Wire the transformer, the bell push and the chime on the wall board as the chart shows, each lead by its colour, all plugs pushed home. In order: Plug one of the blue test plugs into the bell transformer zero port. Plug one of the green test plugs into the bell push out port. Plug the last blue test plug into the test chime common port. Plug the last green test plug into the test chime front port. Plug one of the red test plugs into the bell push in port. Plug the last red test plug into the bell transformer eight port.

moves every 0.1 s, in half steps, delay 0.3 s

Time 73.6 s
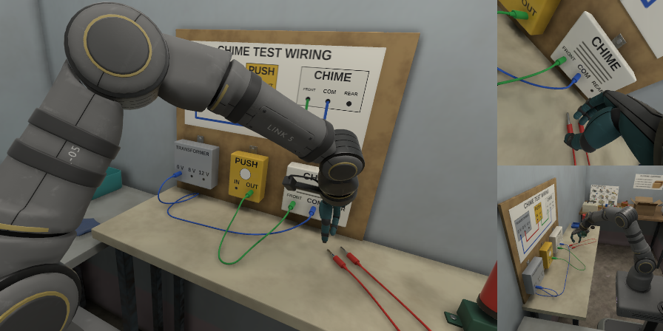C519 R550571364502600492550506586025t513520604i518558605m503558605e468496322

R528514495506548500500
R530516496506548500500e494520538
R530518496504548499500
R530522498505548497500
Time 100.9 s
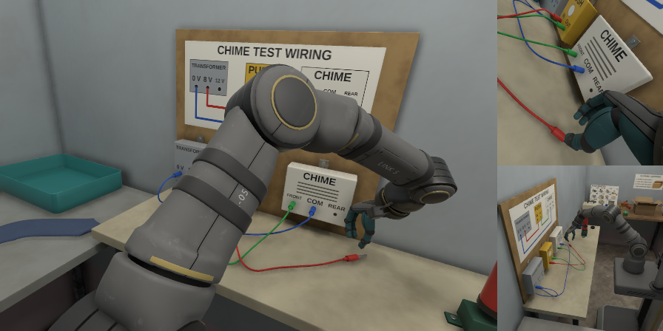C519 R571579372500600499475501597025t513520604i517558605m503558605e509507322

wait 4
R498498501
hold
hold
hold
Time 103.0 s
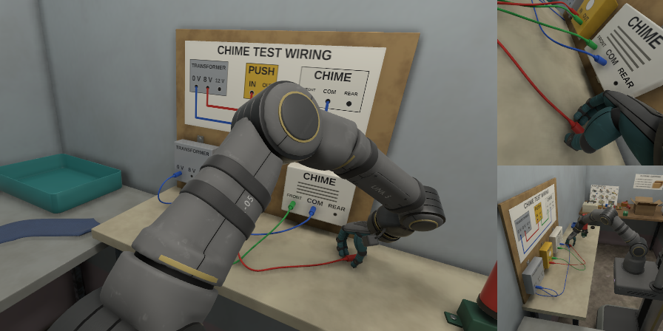C519 R568591370500600500470500595025t513520604i517558605m503558605e511511325

R501506498500500500500t500509498i500492498m500496499
Rt500505499
R501498498m500497500
R499488496500498500500t501505499i500495500m500497500
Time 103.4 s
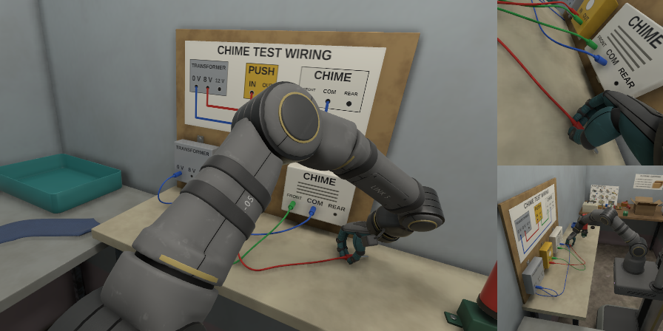C519 R568591371500600500470500595010t514531602i517553604m504555604e511511325

R498472493i500495499m500496499
R494452490500496500500t501507498i500494499m500496499
R487436488500494500500m500496499
R478424483498488499500t500508497
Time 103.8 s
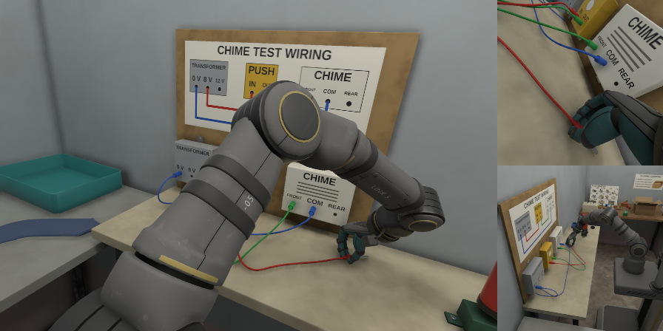C519 R568590370500600500470500595008t513531603i517551604m503553604e511511325

R460418481498482499500i500494498
R439414475498474499500t500509497m500496499
R412422482500466500500e445448458
R388438494500462500500e438450456
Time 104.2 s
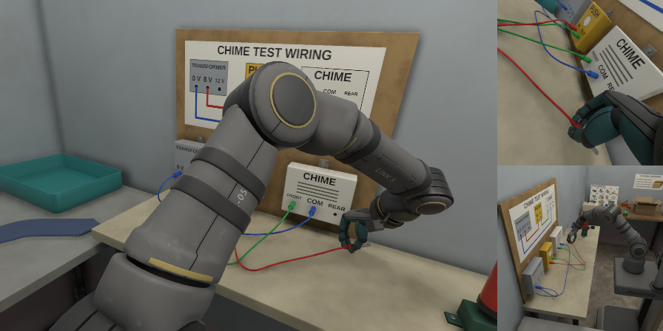C519 R565580368500600500466500594008t514531603i518551604m503552605e508506322

R372458512498462499500
R363474529498464499500
R363482539498466501500
R363488545499470502500
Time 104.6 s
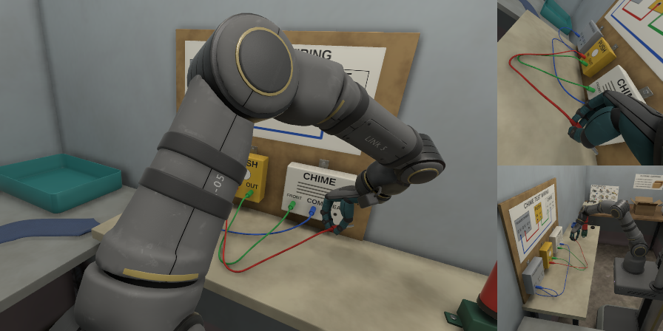C519 R551568366501600500449500586007t513531603i518550604m503552605e500498315

R364492549499472502500
R365494552500472500500
R367496554500472500500
R366498556500474500500
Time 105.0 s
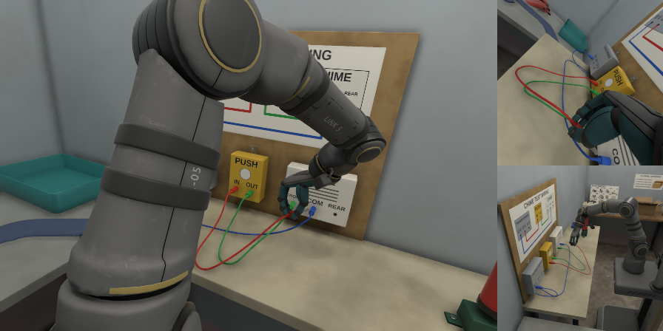C519 R528565372501600500434501575007t513531603i518550604m503552605e492492308

R366500556500474500500
R368500559500476500500
R368500559500474500500e467512530
R369500561500474500500
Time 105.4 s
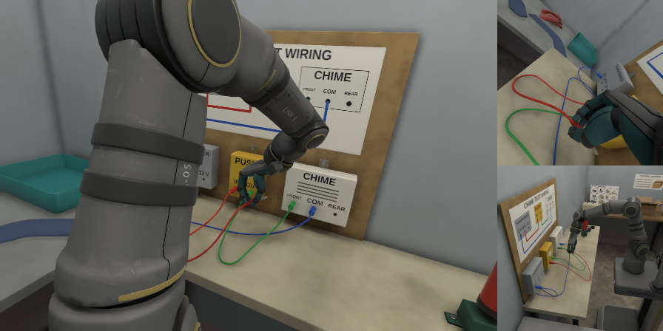C519 R506564381502600499423502564007t513531603i518550604m503552605e487491305

R369502561500474500500
R371504562500474500500
R377508563500474500500
R382512567500472500500
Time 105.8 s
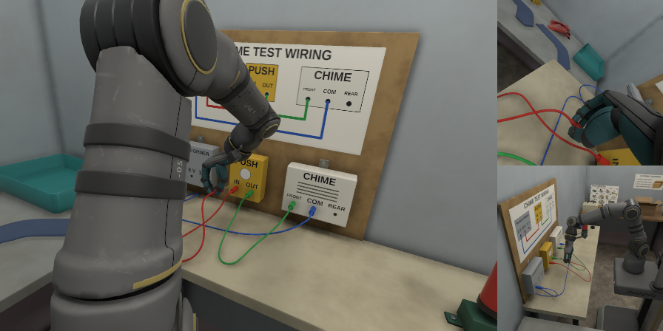C519 R484565391502600499415503552007t513531603i518550604m503552605e482492309

R400520568502474501500
R423528568502476501500
R452532559502482501500
R476532549500488500500
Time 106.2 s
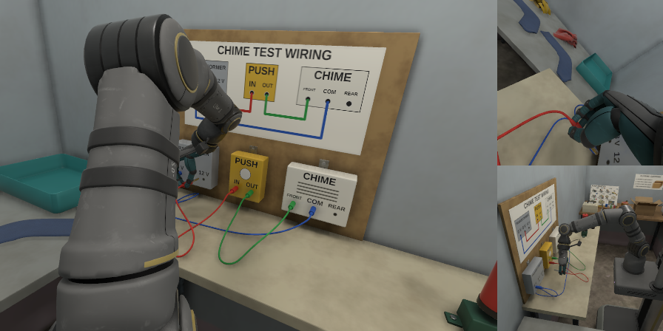C519 R463566401503600499408503538007t513531603i518550604m503552605e476498318

R493526533
hold
hold
R502500501502500501500
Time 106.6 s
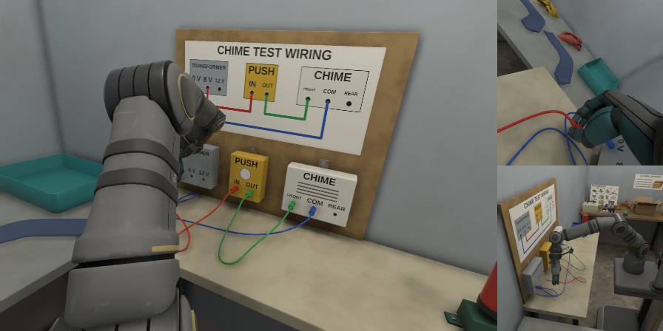C519 R455571411504600499404504528007t513531603i518550604m503552605e473507329

hold
hold
R508498510499500502500
R515496521497500503500
R519498528
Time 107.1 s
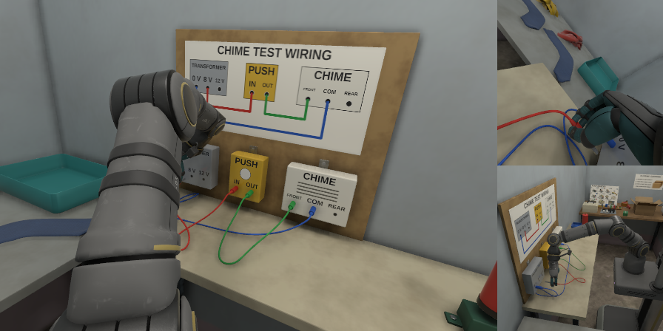C519 R455573413503600500404503528007t513531603i518550604m503552605e474510332

R519498530
R514498525
R511498520
R510498515
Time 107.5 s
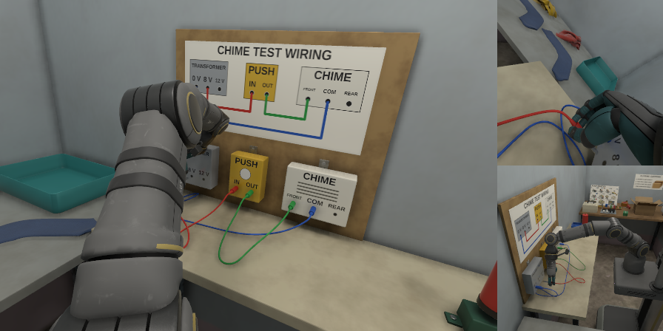C519 R457572416502600499404502528007t513531603i518550604m503552605e475513334

R508498515
R508498515
R508498515502500499500
R509498513
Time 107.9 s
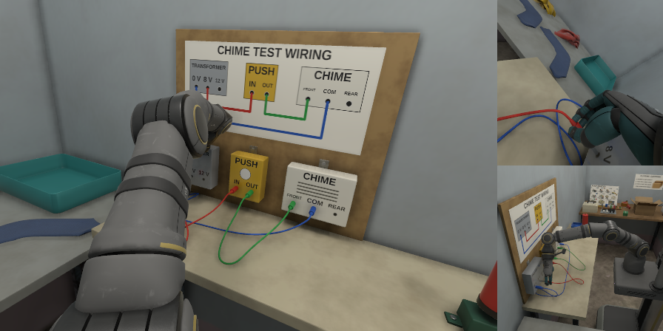C519 R458572419502600498404502528007t513531603i518550604m503552605e477517338

R508498510505500497500
R506498508
hold
hold
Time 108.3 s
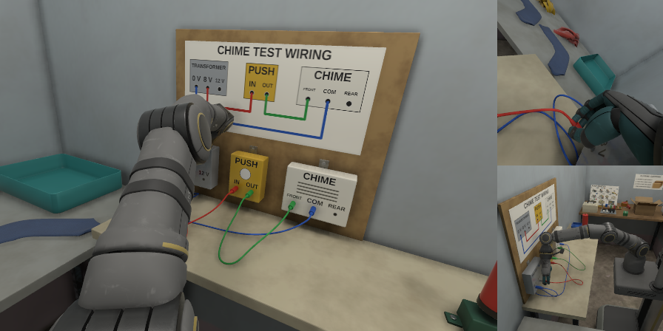C519 R459572422503600499404503528007t513531603i518550604m503552605e478520340

hold
Rt500511496i499492497m501494498
Rt501520491i499486494m501491496
Rt502522489i499484493m501490496
Rt502523489m500490496
R505500504
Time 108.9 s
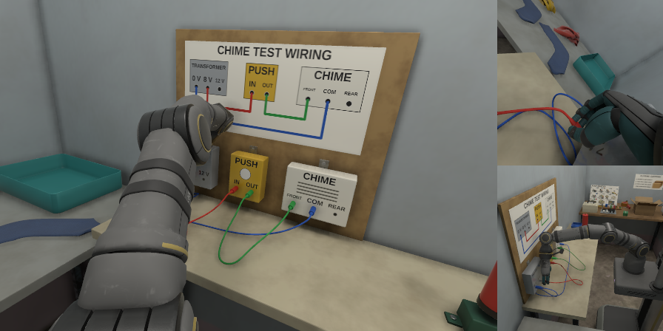C519 R459572422503600501404503528007t514532603i518550604m504552605e478520340

R505500504504500499500i497484493
R507500506509500498500t501523489m500490496
R509500507516500494500e483476485
R510502509521502491500
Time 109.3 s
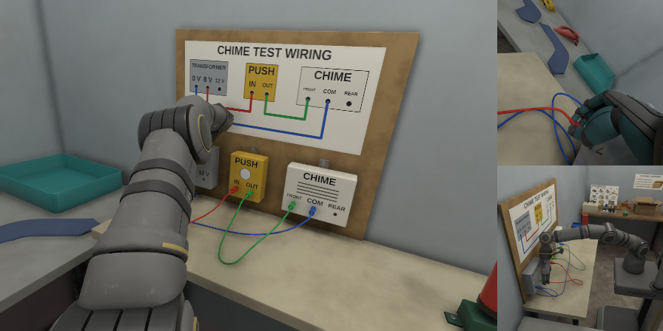C519 R459572422503600501404503528006t515532603i519550604m504552605e478521340

R508502508524502488500
R509502511526502489500
R512502516519502491500
R515502521
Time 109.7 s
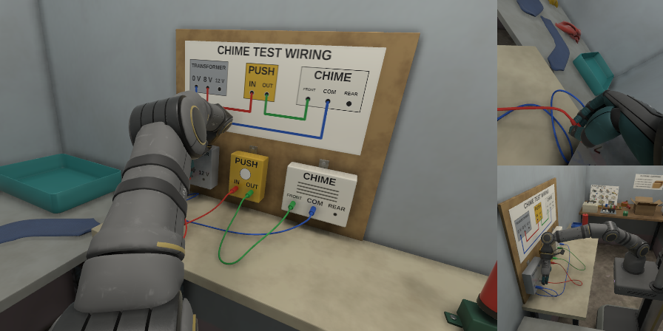C519 R460573423506599509404504528006t513533603i515550604m503552605e476518338

R518500526
R519502530
R520502533
R522502533
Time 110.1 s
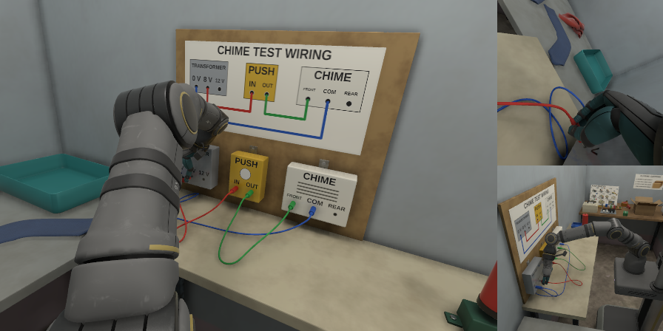C519 R460572424510598518404505528006t514532603i515550604m503551605e474513335

hold
R514506516
hold
hold
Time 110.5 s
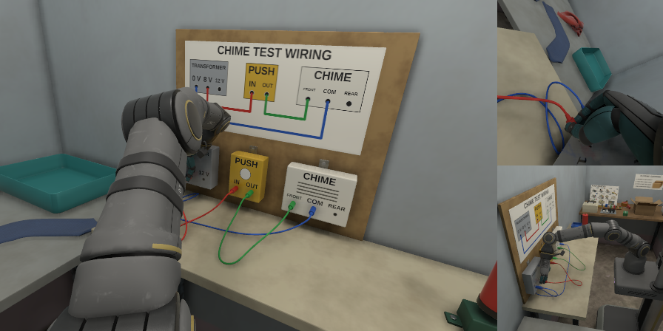C519 R461572427510598518404505528005t522533603i514551604m503549604e475516337

hold
R509508507t496517493i502486495m500494498
R506508500t498506498i501495499m500498499
Rt500499500i500501500m500501500
R506508500t500499500i499501500
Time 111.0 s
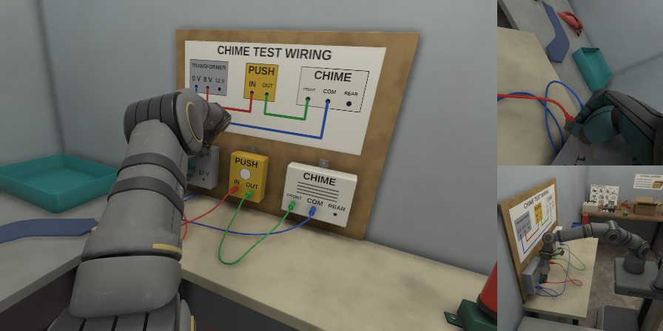C519 R461572427510598518404505528004t523533603i514551604m503549604e475517337

Rt499498500i499501500m500502500
R502504499500504500500t499498500i499501500m500502500
R495502486501514502500t499497500i499503500m500503500
R486498475503524505500t500497500m500503500
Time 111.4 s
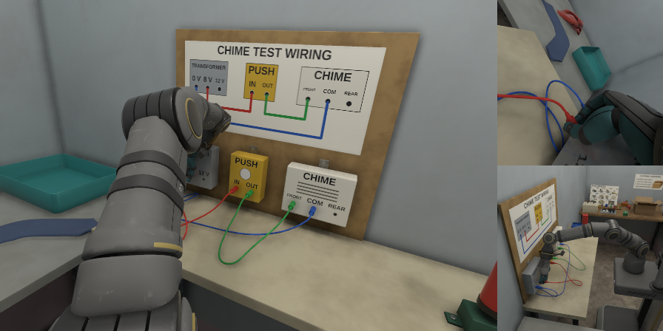C519 R461572427511598519404505529009t523531603i514553605m503551604e475515336

R486498475503524505500t499497500i500502500
R492498483t495496501i502500500
Rt493496501m501501500
Rt493496501i503500500
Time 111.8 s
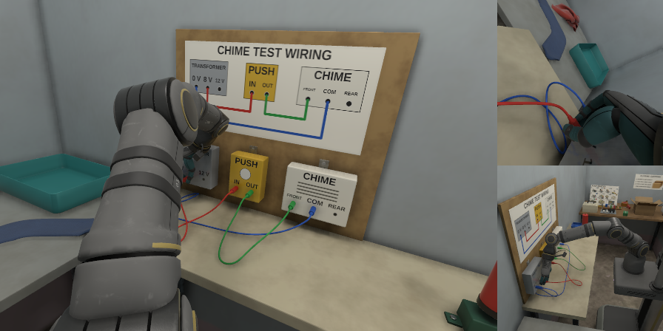C519 R460573425511598519407503537015t522528603i513556605m503555605e473512334

Rt495497501m500501501
Ri502500500
Rt498499500
hold
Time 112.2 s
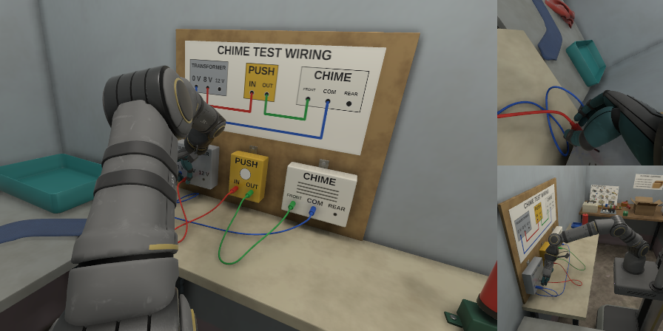C519 R459573424511598519409503541020t516523604i516556605m504556605e472509331

R502498499
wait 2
R502500499t499505500i500496500m500494499
hold
Rm500495500
Rt500504500i500496500m500495500
Rt500504500m500501500
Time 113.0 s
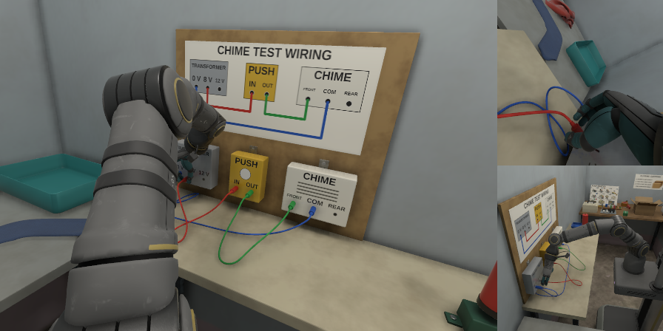C519 R460573423511598519409503541020t513523604i517555605m503555605e472509331

Rt501500500i500496500
Rt500499500i500496501
Ri500496500
Rt500501500i500499500
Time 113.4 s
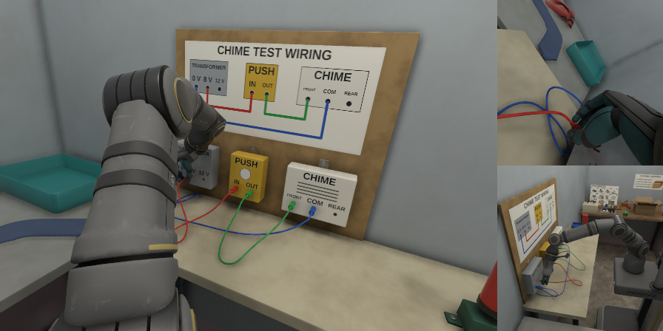C519 R459573423511598519409503540011t512527605i517551605m503551606e472509331

R504498501t501514495i500492496m501495498
R505498504t502522491i499488494m501493497
R506498508t502520492
R507498512t502522490i499486493m500492497
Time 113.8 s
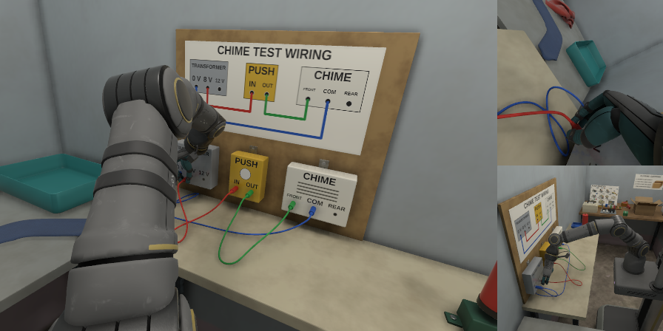C519 R459573423511598519409503540011t513526605i518548606m503553605e472509331

R511498520t503525488i499483492m500491496
R514498525t503529485i499481490m500490496
R517498530t503533481i497479488m500489495
R520498534502502499500t503536477i497476486m500487494
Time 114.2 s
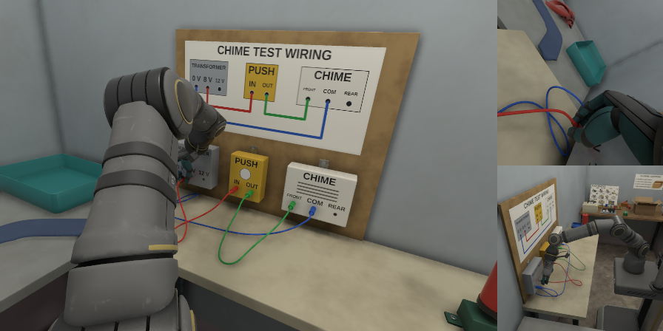C519 R460573424511598518408503540006t514530604i518547605m504551604e473509331

R522498539t504538475i498475485
R505504505500500500500
R503504503
R498504501498500501500
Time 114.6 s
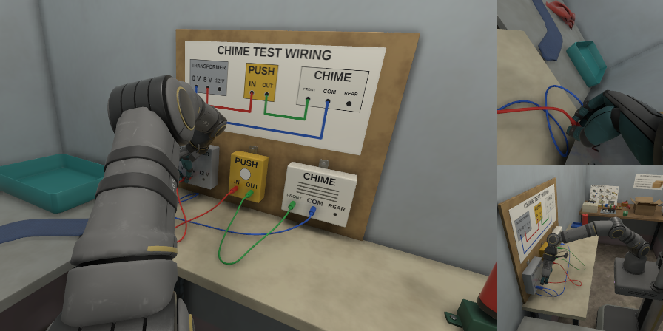C519 R460573425510598517408503539005t516531604i519546604m503550604e473512334

R499498504t501533477m502486494
Rt499529480i499481488
Ri499481488
R499486502i499480488
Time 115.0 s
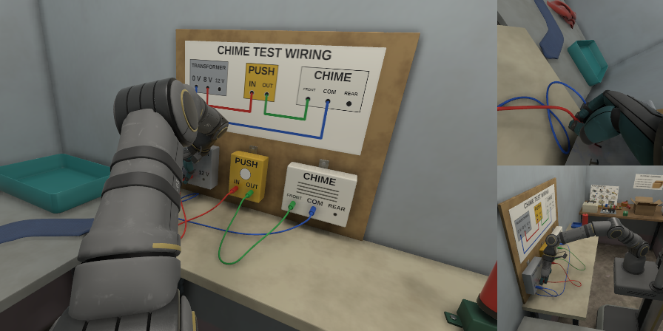C519 R461575426511598516408504539000t520539600i517540602m502548603e474512334

R500488500t497529480
Rt497529480
R501490498i499480487m501490494
R499492498t498528480
Rt496520488i499487492m501494496
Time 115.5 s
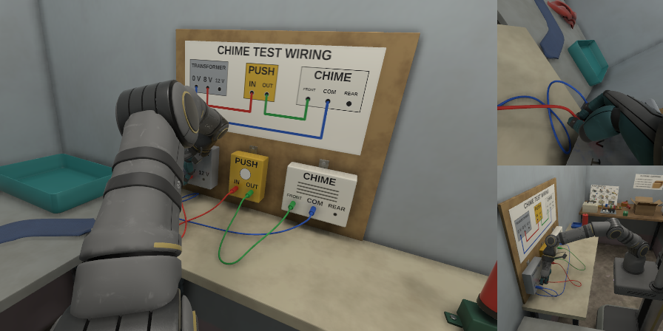C519 R461575426510598516408504538000t523540600i517540602m503545603e474513334

R499490498t492501499i500502500m500503500
Rt491484504i501515503m500510502
Rt490480504i501517503m500511502
Rt489479504i501513502m500510502
Rt494490501m500504500
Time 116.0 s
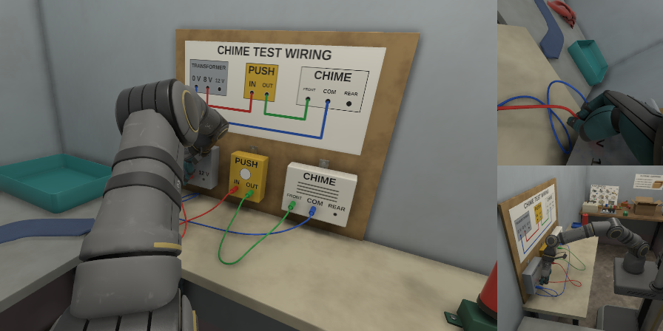C519 R461575426510598516408503539000t523539601i517542603m503547604e474512334

Rt498498500i500501500m500501500
hold
hold
hold
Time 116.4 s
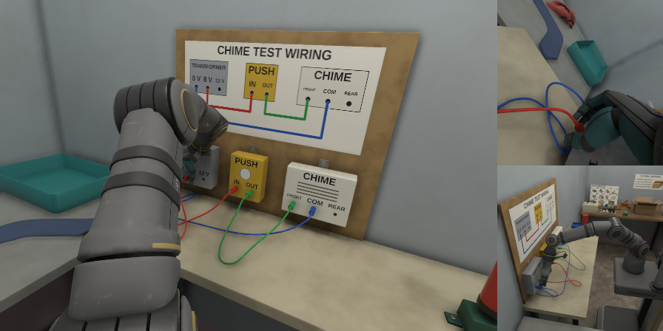C519 R460574425510598517408503539024t512520604i518557605m503557605e474512334

hold
R501496498
R501488498
R499482498
R501490498
R502506501
R504512501
R504506501
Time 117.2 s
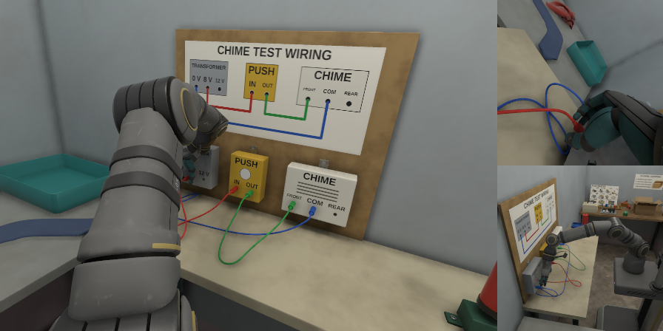C519 R460573425510598516408503539023t513522604i518557605m503557605e473512333

R501492498
R499482496
R496482491502502499500
R495488486506504500500
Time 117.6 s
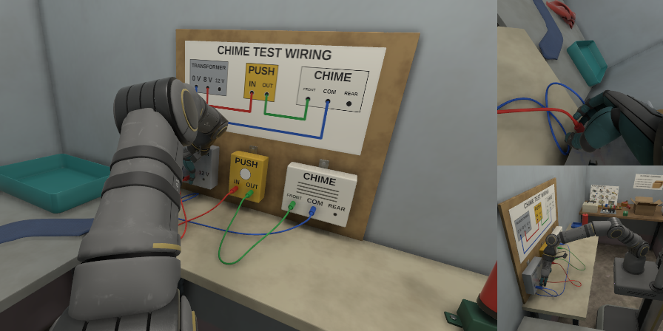C519 R460574425510598516408503539023t513522604i518557605m503557605e474512334

hold
R500496492
hold
R501498498
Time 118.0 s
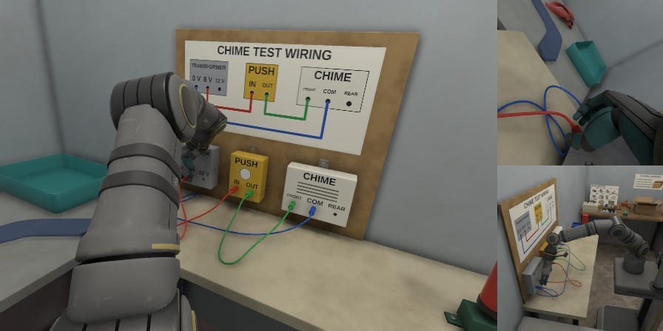C519 R460572424511598517408503540023t513522604i518557605m503557605e473510332

hold
hold
hold
hold
hold
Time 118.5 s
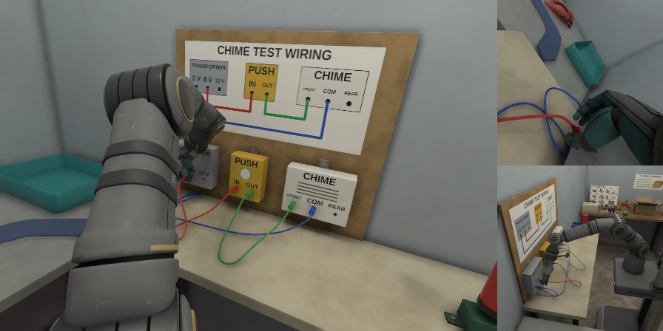C519 R459572423511598519409502541023t513522604i518557605m503557605e473508330

hold
R502502499501500498500
R504506501
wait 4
R505498505t500505500i500495500m500495500
